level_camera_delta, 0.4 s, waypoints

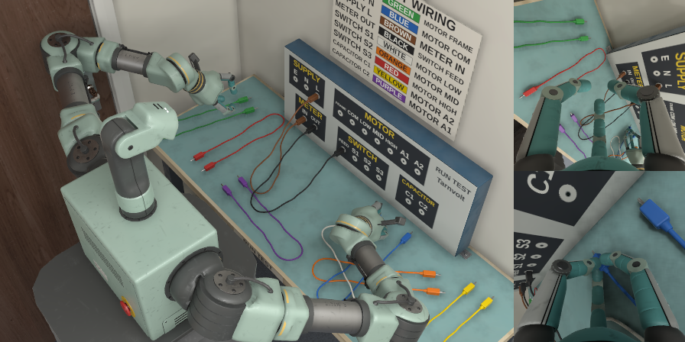R 265 1395 1070, 39 64 66, -33 76 -56, 3, tips 0 -5 142, 11 3 144, -11 3 144. L -115 1212 1344, 47 76 44, 55 -65 52, 30, tips 0 23 147, 20 -11 146, -20 -11 146. Base. Camera 1411, -2 75 67, 100 3 0

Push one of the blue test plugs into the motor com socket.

R495475499500500500526t500519486i465485470m534484471 L499501500500500500501t500499499i500500500m500500500 B500500500
